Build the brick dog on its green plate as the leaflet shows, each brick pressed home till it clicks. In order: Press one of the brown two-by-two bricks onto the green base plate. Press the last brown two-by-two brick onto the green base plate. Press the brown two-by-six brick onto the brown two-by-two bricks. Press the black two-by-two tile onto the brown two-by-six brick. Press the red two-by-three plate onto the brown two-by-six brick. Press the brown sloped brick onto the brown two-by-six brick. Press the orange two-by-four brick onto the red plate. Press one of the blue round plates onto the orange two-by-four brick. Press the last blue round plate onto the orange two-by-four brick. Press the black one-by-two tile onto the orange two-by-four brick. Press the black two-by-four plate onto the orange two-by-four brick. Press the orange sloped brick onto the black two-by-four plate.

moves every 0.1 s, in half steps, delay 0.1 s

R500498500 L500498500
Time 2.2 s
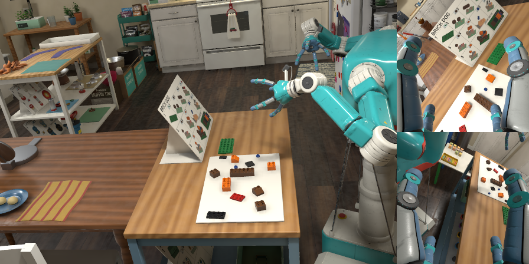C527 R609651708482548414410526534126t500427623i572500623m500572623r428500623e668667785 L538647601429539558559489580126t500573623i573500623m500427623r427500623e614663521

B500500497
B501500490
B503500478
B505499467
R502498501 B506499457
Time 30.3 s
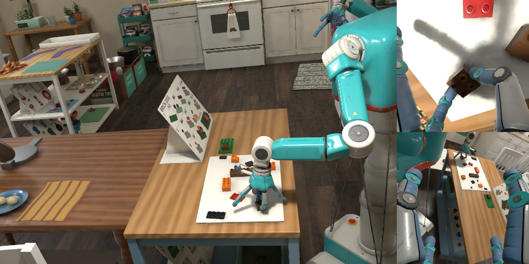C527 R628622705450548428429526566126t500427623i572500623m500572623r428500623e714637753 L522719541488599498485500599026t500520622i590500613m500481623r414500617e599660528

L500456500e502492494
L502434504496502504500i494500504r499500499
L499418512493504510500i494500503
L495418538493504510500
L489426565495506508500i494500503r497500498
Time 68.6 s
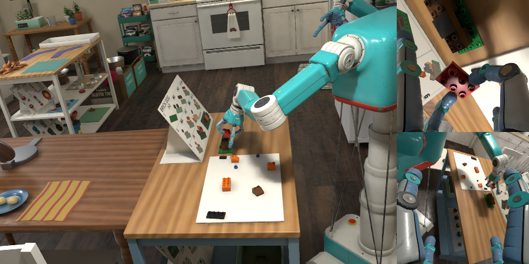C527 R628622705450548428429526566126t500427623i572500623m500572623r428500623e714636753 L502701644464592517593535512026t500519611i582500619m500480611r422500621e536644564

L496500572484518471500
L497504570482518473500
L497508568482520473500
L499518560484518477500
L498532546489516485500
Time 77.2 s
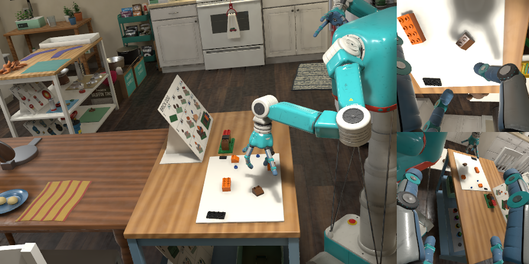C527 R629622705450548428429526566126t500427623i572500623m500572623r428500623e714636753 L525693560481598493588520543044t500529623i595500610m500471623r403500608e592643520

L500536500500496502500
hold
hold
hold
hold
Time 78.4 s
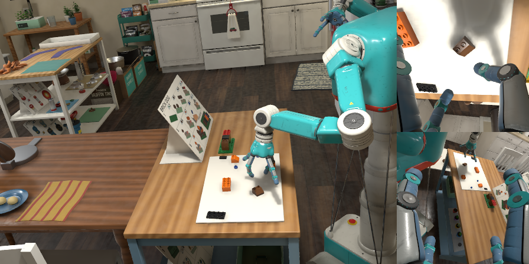C527 R629622705450548428429526566126t500427623i572500623m500572623r428500623e714636753 L525700560481598493587520546044t500529623i595500610m500471623r403500608e595647521

L482570525495500467500
L486568519496498470500e437530537
L495558510498498480500e465530531
L500544504
L502524500
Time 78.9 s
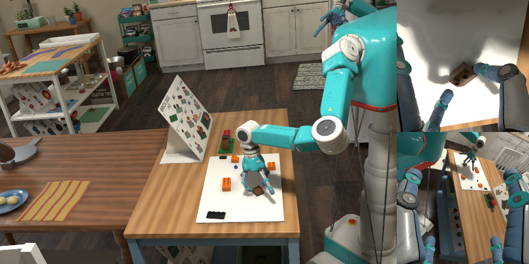C527 R628622705450548428429526566126t500427623i572500623m500572623r428500623e714636753 L523718565506599489588500547044t500529623i595500610m500471623r403500608e579654529

hold
hold
hold
Lt500495500m500505500
hold
Lt500495500
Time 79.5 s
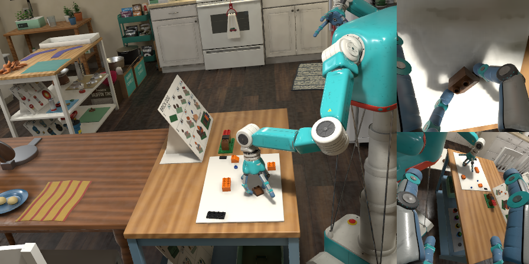C527 R628622705450548428429526566126t500427623i572500623m500572623r428500623e714636753 L523720565505599489588500547040t500526623i595500610m500473623r403500608e579655530

Lt500495500m500505500
Lt500495500m500505500
Lt500495500m500505500
Lt500499500m500501500
Lt500489494i500500499m500516492r502500502
Lt500479487i498500502m500530481r505500504
Lt500472481i495500504m500539470r505500504
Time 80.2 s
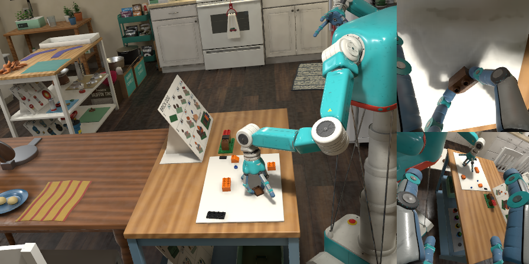C527 R628622705450548428429526566126t500427623i572500623m500572623r428500623e714636753 L523720565505599489588500547028t500520623i594500610m500479623r404500608e579655530

Li495500504m500538471r505500504
Lt500474483i495500504r505500504
Li495500504m500537472r505500504
Lr506500504
Lr506500504
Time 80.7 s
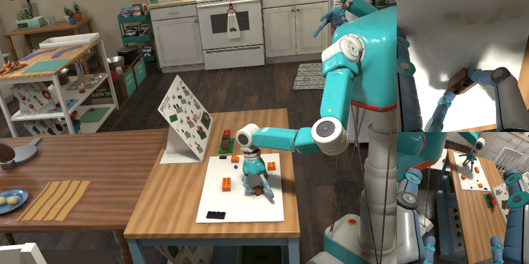C527 R628622705450548428429526566126t500427623i572500623m500572623r428500623e714636753 L523720565505599489588500547025t500518622i588500616m500480622r411500614e579655530

Lr506500504
Lr506500503
Lr505500503
hold
Lr504500502
hold
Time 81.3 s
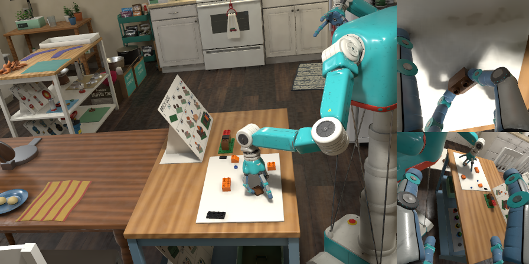C527 R628622705450548428429526566126t500427623i572500623m500572623r428500623e714636753 L523720565505599489588500547025t500518622i585500617m500480622r420500620e579655530

L500488500
L500468500
L500448498500494502500
L500434498501482508500e511486487
L502428500503472512500e519492487
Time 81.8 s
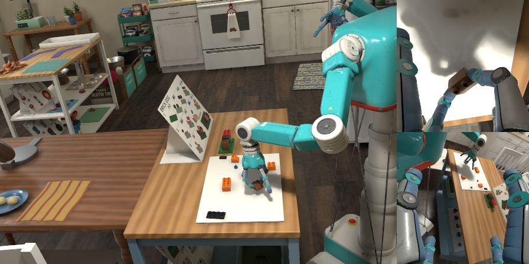C527 R628622705450548428429526566126t500427623i572500623m500572623r428500623e714636753 L523712565504599489587502550025t500518622i585500617m500480622r423500621e578653529

L504426502505468512500e517494489
L502424502505466510500e507482487
L502422506505464508500e495466484
L503422514506462504500e485460485
L502424522508462501500e477460490
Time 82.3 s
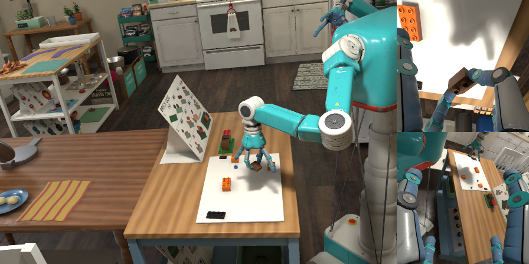C527 R628622705450548428429526566126t500427623i572500623m500572623r428500623e714636753 L523692566497600494567507574025t500518622i585500617m500480622r423500621e581648525

L504428530508464497500e468458496
L505436539506464494500e462456499
L506444551504464496500e456458505
L509454561504462498500e453456508
L511468571502462500500e448470518
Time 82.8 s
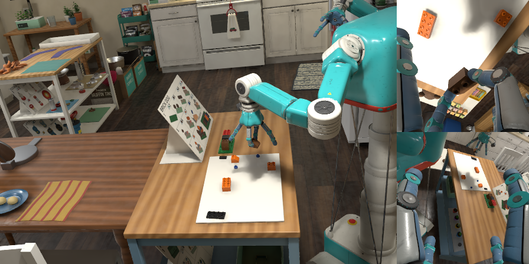C527 R628622705450548428429526566126t500427623i572500623m500572623r428500623e714636753 L524675577500600499537501593025t500518622i585500617m500480622r423500621e572636524

L510482575502462500500e446466522
L508488577502462502500e444460526
L508494577500462500500e439468535
L504498579502462500500e438478545
L496498580502462500500e436472553
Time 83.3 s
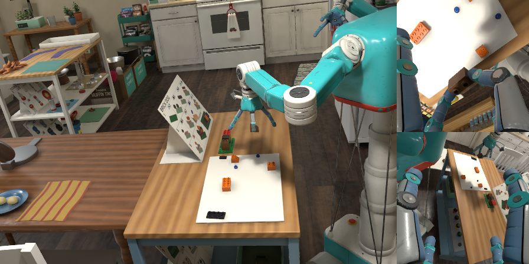C527 R629622705450548428429526566126t500427623i572500623m500572623r428500623e714636753 L527672598500600499503501600025t500518622i585500617m500480622r423500621e557626531

L490496577502462500500
L486496575502462502500
L482496571503464508500
L479496563509466515500
L478496556513468519500
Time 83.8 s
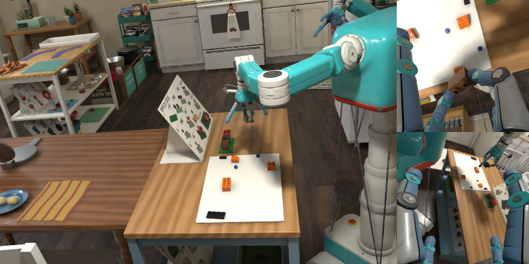C527 R628622705450548428429526566126t500427623i572500623m500572623r428500623e714636753 L523672618496600500469498595025t500518622i585500617m500480622r423500621e541616546

L476498554515470519500
L472498552517472519500
L468498550519472518500
L466500550519472516500
L464502551521472514500
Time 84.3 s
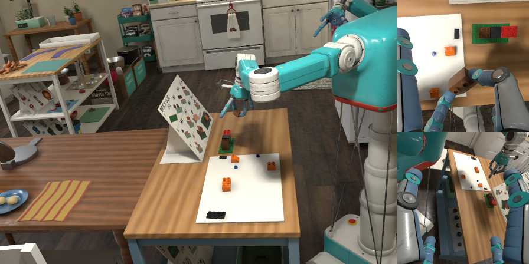C527 R628622705450548428429526566126t500427623i572500623m500572623r428500623e714636753 L515672633478597511445478581025t500518622i585500617m500480622r423500621e535616555

L460508551521470508500
L460516551520468502500
L462524547516470495500t500475484m500538471r501500500
L467532542509472485500
L471538534504474476500
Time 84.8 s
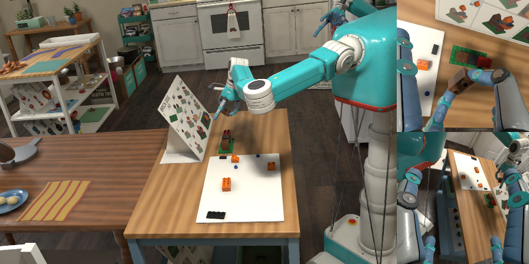C527 R628622705450548428429526566126t500427623i572500623m500572623r428500623e714636753 L504677647472594519426466558025t500518622i585500617m500480622r424500622e531630564

L478544528500474474500
L484550521500474474500
L489552515498474474500
L491554509496474476500
L494558506496472476500
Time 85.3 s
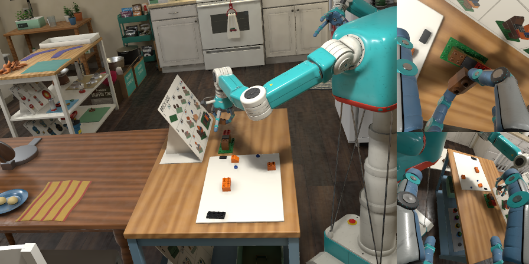C527 R628622705450548428429526566126t500427623i572500623m500572623r428500623e714636753 L499691653492599514408488537025t500518622i585500617m500480622r424500622e530641578

L498560502498472480500
L500556500499476488500
L500546498500482494500
L500532498500492498500
L500520498
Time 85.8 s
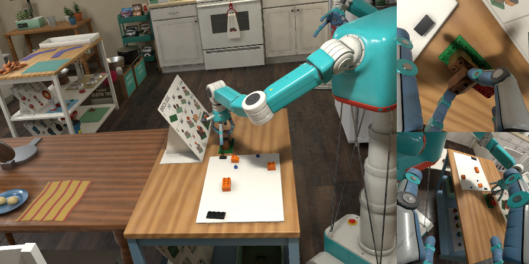C527 R628622705450548428429526566126t500427623i572500623m500572623r428500623e714636753 L499706654503599512401501516025t500518622i585500617m500480622r424500622e532649584

L502512498
L502506498
hold
hold
L500496500
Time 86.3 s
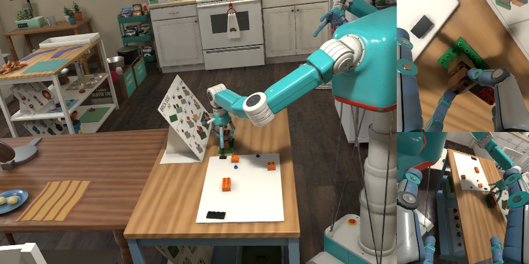C527 R628622705450548428429526566126t500427623i572500623m500572623r428500623e714636753 L499709654503599512401501517025t500518622i585500617m500480622r424500622e532650585

hold
L500496498
L500498494
L501500492502502500500
L500500496
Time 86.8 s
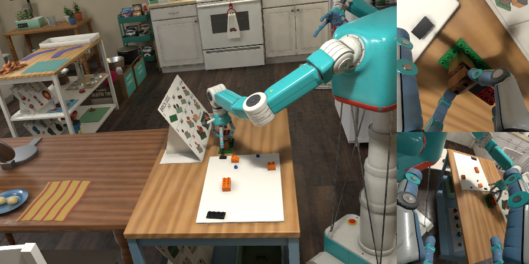C527 R628622705450548428429526566126t500427623i572500623m500572623r428500623e714636753 L499709653503599512401501517025t500518622i585500617m500480622r424500622e532650585

L500508498500500500500
L500522500
L502528500
L500522498
L502520498
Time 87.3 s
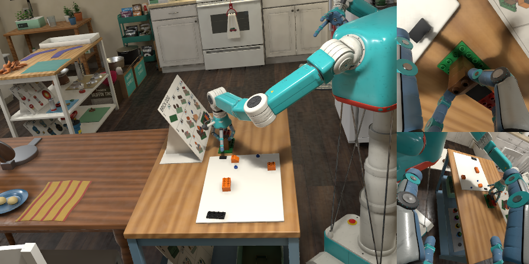C527 R629622705450548428429526566126t500427623i572500623m500572623r428500623e714636753 L498712653503599513401501517025t500518622i585500617m500480622r424500622e533651585

L502520498
hold
L502522496t500474483m500537473
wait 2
L500502498t500480488m500530482
L502502498t500493497m500512496
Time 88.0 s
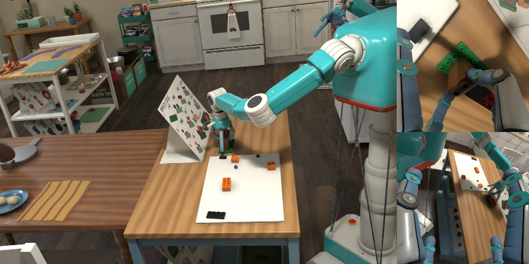C527 R629622705450548428429526566126t500427623i572500623m500572623r428500623e714636753 L498712653503599513401500517025t500518621i585500617m500480622r424500622e533652585

L502506498t500501500m500500501
Lt500502500m500499500
Lt500503500m500498500
L500500498t500503500m500497500
L500480498t500507500i505500496m500494500r490500495
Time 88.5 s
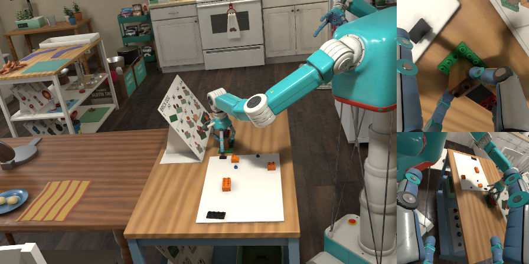C527 R628622705450548428429526566126t500427623i572500623m500572623r428500623e714636753 L498713653503599512401501517031t500521622i585500617m500477622r424500622e533652585

L502458496500500502500t500506501r488500494
L506446494505500512500i506500495r486500492
L511444487508498523500t500502501i508500494r489500492
L518454475510498531500r492500493
L527468466509498533500i505500496r494500495
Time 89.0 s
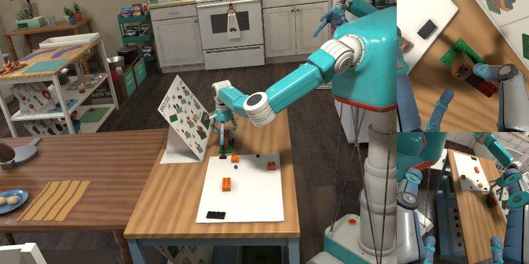C527 R628622705450548428429526566126t500427623i572500623m500572623r428500623e714636753 L500702651491598516402489516043t500528623i593500611m500472623r409500613e532647578

L533480460509498533500
L537486457509496535500m500500501r497500498
L544490451506496531500
L549492442500498524500
L547496431492498505500
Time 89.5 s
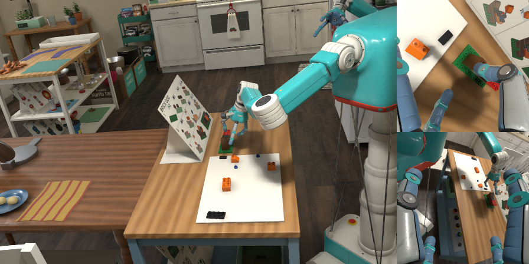C527 R628622705450548427429526566126t500427623i572500623m500572623r428500623e714636753 L509698640462590521410459512044t500528623i596500608m500471623r403500608e538642559

L544498423485496485500
L533498414482496475500
L521498407482496475500
L506498402485494483500e526438452
L492498397489494491500
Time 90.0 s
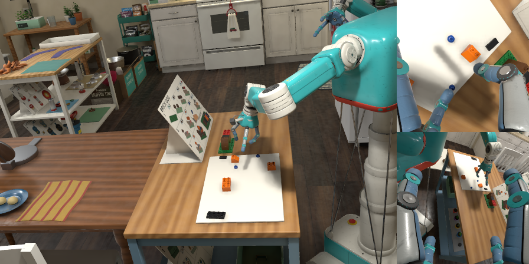C527 R628622705450548427429526566126t500427623i572500623m500572623r428500623e714636753 L518698617475596508405474514043t500528623i596500608m500471624r404500608e542627545

L480500398492494503500
L469502403493494515500
L467510407490494523500
L471520415490494525500
L481532440492496521500
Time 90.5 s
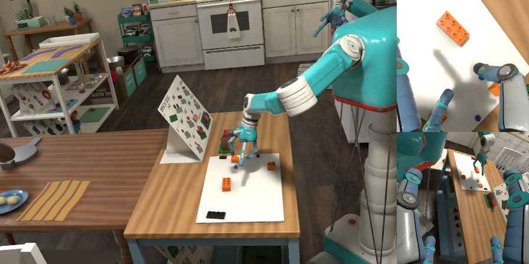C527 R628622705450548428429526566126t500427623i572500623m500572623r428500623e714636753 L511699591465594498407465511043t500528623i596500608m500471624r404500608e555619532

L491538467495498516500
L495526486497498510500
hold
hold
hold
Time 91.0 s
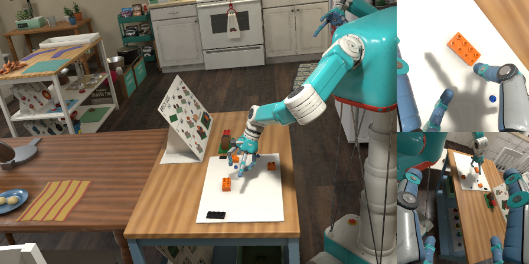C527 R628622705450548428429526566126t500427623i572500623m500572623r428500623e714636753 L509706584456589495411456510043t500528623i596500608m500471624r404500608e560625528

hold
L481506490497500484500
L459516481495498467500
L449518480495498461500
L451520480495498461500
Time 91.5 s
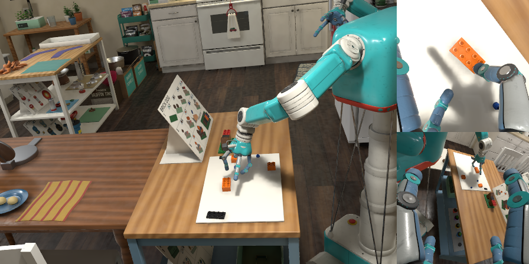C527 R629622705450548428429526566126t500427623i572500623m500572623r428500623e714636753 L504708581470595492405471510043t500528623i596500608m500471624r404500608e555622532

L459526483495498461500
L467534487495498463500
L483540493496498476500
L494540498499500490500
L502524498
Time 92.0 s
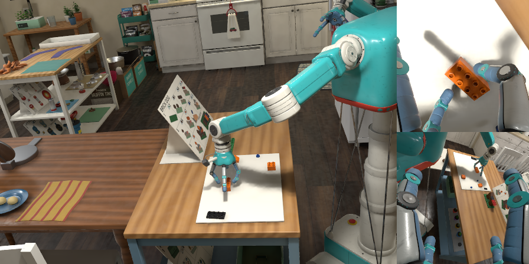C527 R628622705450548428429526566126t500427623i572500623m500572623r428500623e714636753 L496718578499599488400500509043t500528623i596500608m500471624r404500608e545629543

L502506498500500500500
hold
hold
L498496500t500496500m500505500
L496496500t500495500m500506500
L496496500t500495500m500506500
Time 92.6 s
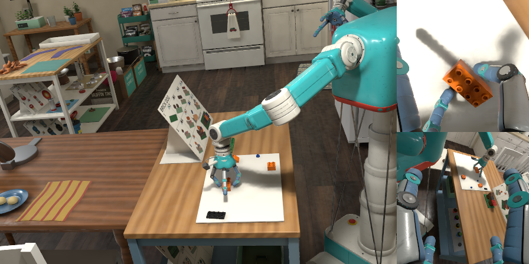C527 R628622705450548428429526566126t500427623i572500623m500572623r428500623e714636753 L496720578499599488400500510042t500527623i596500608m500472624r404500608e545632544

Lt500495500m500506500
Lt500495500m500506500
Lt500495500m500506499
Lt500496498m500507497
Lt500489494i498500502m500517491r502500502
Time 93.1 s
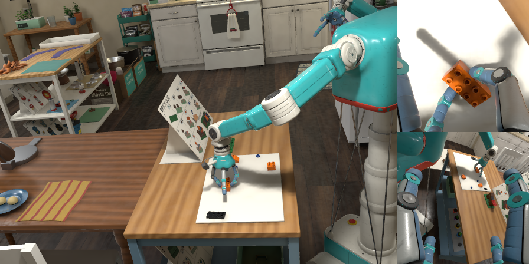C527 R628622705450548428429526566126t500427623i572500623m500572623r428500623e714636753 L495720578499599488400500510029t500521624i596500608m500479624r404500608e544632544

Lt500483490i495500504m500526484r505500504
Lt500481490i493500505m500527484r507500505
Li494500505r506500505
Li495500504r505500504
L500494498i494500504r506500504
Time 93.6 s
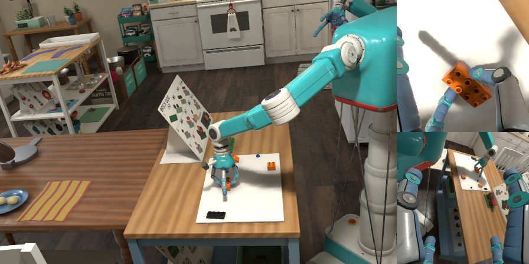C527 R628622705450548428429526566126t500427623i572500623m500572623r428500623e714636753 L495720578499599488400500510026t500520623i590500613m500481623r410500613e544632544

L500478498
L502458502500500502500i495500503r505500503
L503438518503500508500i494500503r506500503
L505430537507500519500
L509442567510502525500i495500503r505500503
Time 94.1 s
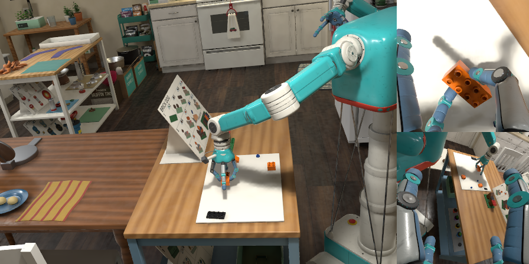C527 R628622705450548428429526566126t500427623i572500623m500572623r428500623e714636753 L495710581494599489401495510026t500520623i582500619m500481623r418500619e545621542

L511462593514504527500i495500502r505500503
L510476607518506525500
L510486607516506521500
L510492609515506513500r501500500
L510496609512504505500
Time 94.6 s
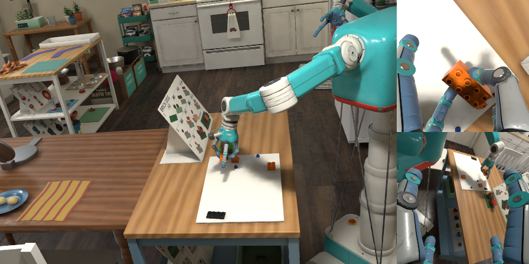C527 R628622705450548428429526566126t500427623i572500623m500572623r428500623e714636753 L497702604474596501404474511026t500520623i576500621m500481623r424500622e543623544

L510496609508504501500
L508496609506504498500
L508498609505504492500
L510498609499504488500
L510498609489504483500
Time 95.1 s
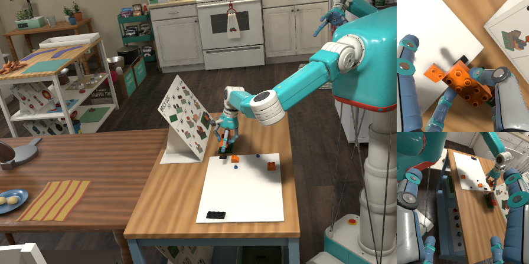C527 R628622705450548428429526566126t500427623i572500623m500572623r428500623e714636753 L499702634474596509405473513026t500520623i575500621m500481623r424500622e535640561

L507496611484502479500
L507494611478502476500
L508496605476500478500
L507496587483500487500
L507498565490500493500
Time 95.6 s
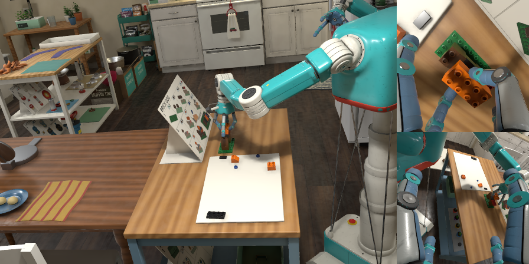C527 R628622705450548428429526566126t500427623i572500623m500572623r428500623e714636753 L501703663494600493402495517026t500520623i576500621m500481623r424500622e530647599

L503506534
L501514510
L500514498
L500510496
L502504498
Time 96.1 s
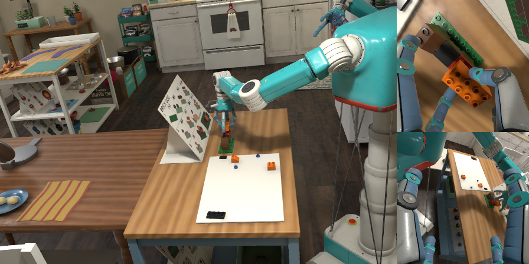C527 R628622705450548428429526566126t500427623i572500623m500572623r428500623e714636753 L502705672497599489402499517026t500520623i576500621m500481623r424500622e531648612

hold
hold
hold
Lt500474484m500535476
L498500498t500473482m500537473
L498502498500502500500t500473481m500537472
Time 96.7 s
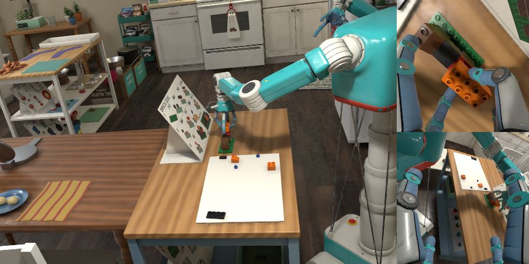C527 R628622705450548428429526566126t500427623i572500623m500572623r428500623e714636753 L502706672497599489402498517025t500519622i576500621m500481623r424500622e532648611

L500502498r501500500
L502508498498500500500t500474482
L502522498t500474483
L500526500
L500520500
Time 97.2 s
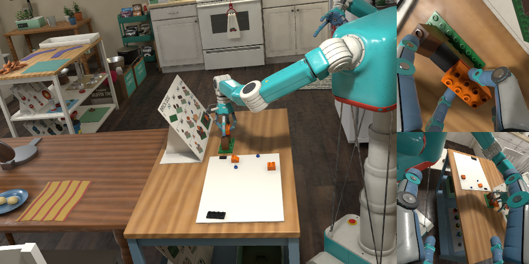C527 R629622705450548428429526566126t500427623i572500623m500572623r428500623e714636753 L502710672497599488402499518025t500518622i576500621m500480622r425500622e532649613

L500520498498500500500
L502518498496500500500
L502520498
L502520498496500500500
L502522498
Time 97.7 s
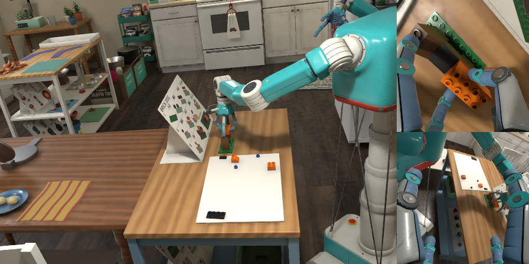C527 R629622705450548428429526566126t500427623i572500623m500572623r428500623e714636753 L502710672496599487402499518025t500518621i576500621m500480622r425500622e533649614

hold
hold
hold
L500500500t500486493m500522489
L502502498t500501500m500501500
Lt500501500m500499500
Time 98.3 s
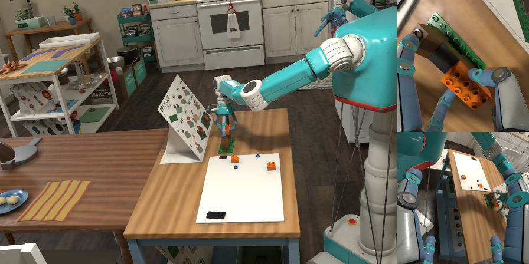C527 R629622705450548428429526566126t500427623i572500623m500572623r428500623e714636753 L502710672496599486402499518025t500519622i576500621m500480622r425500622e533649614

Lt500502500m500498500
Lt500503500m500497500
L500494498t500508500i506500497m500492500r494500497
L500464498t500511500i511500494m500491500r487500493
L502438498t500508501i515500491r487500493
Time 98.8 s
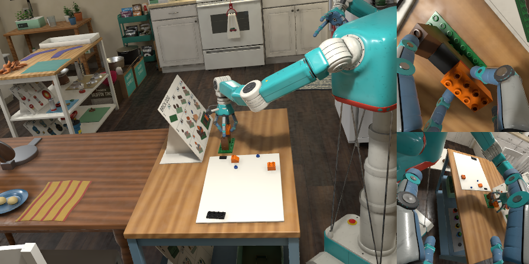C527 R628622705450548428429526566126t500427623i572500623m500572623r428500623e714636753 L502711672497599485402499518035t500524622i576500621m500476622r424500621e533649614

L502452498r486500491
Li508500495m500498501r490500493
Li506500496
L500498500i505500496r496500496
Lm500499500
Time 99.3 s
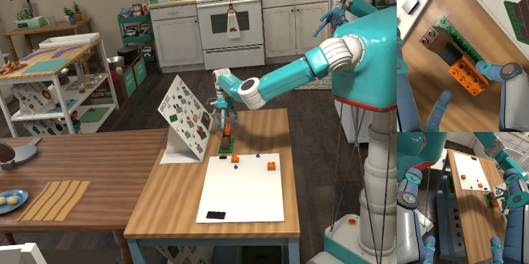C527 R628622705450548428429526566126t500427623i572500623m500572623r428500623e714636753 L502703672496599485402499518050t500532623i593500611m500468623r406500611e531646613

Lt500506502m500494501
Lt500518504m500481503r499500499
Lt500530503i501500499m500468502r500500501
Lt500533498m500466498
Lt500524496m500475496r499500500
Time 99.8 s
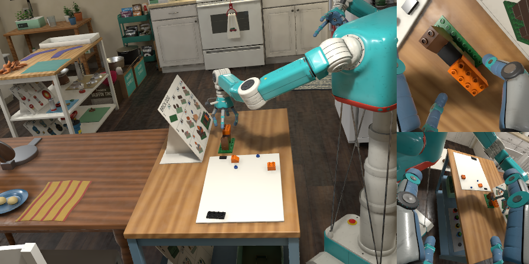C527 R628622705450548428429526566126t500427623i572500623m500572623r428500623e714636753 L502702672496599485402499518084t500549627i596500609m500452627r404500608e531646613

Lt500514496m500487497
hold
hold
L511494487510504507500t500495501m500504500
L520492475519508516500t500486500m500512500
